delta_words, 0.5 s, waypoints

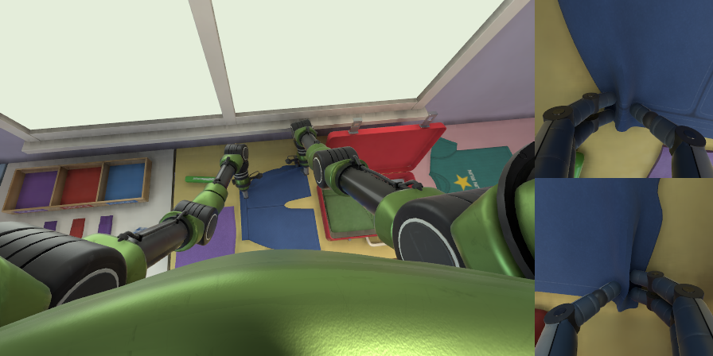R 160 984 430, 0 100 0, -35 0 94, 9, tips 0 -12 142, 12 15 144, -12 14 144. L -103 983 322, 0 100 0, 20 0 -98, 16, tips 0 16 143, 12 -17 145, -12 -17 145. Base. Head -6 69. Camera 1001, 0 93 36, 100 0 0

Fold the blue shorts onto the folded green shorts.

R right 1 down 1 near 2 tipaway 0 close 1t500500502i500498501m500498501 L near 1 close 7t500497501i500504500m500503501 B500500500 E501500
